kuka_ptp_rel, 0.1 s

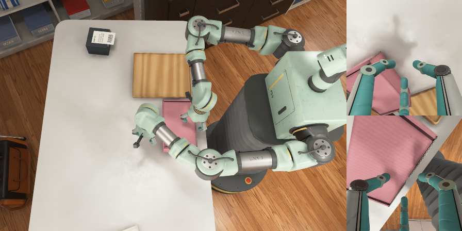R joints 92 15 -102 113 -122 95 71, 395 -8 973, 0 0 -100, -100 2 0, 70, tips 0 -43 146, 37 21 147, -37 21 147. L joints 86 9 -93 58 -123 102 17, 615 52 970, 0 0 -100, 100 -1 0, 45, tips 0 30 147, 26 -15 147, -27 -15 147. Torso joints 436. Base. Camera 605 391 2100, -9 -35 -93, -100 5 8

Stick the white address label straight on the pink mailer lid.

R: PTP_REL {A1 0.07, A2 0.01, A3 0.06, A4 0.00, A5 0.08, A6 0.06, A7 -0.05}
R: GRIP(46.5)
R: SET_thumb({thumb_x 0.0, thumb_y 2.4, thumb_z 0.1})
R: SET_index({index_x -1.9, index_y -1.0, index_z 0.1})
R: SET_middle({middle_x 1.9, middle_y -1.5, middle_z 0.1})
L: PTP_REL {A1 0.11, A2 -0.01, A3 -0.01, A4 -0.02, A5 0.05, A6 0.09, A7 -0.05}
L: GRIP(35.7)
L: SET_thumb({thumb_x 0.0, thumb_y -1.6, thumb_z 0.0})
L: SET_index({index_x -2.1, index_y 1.9, index_z 0.0})
L: SET_middle({middle_x 1.9, middle_y 0.9, middle_z 0.0})
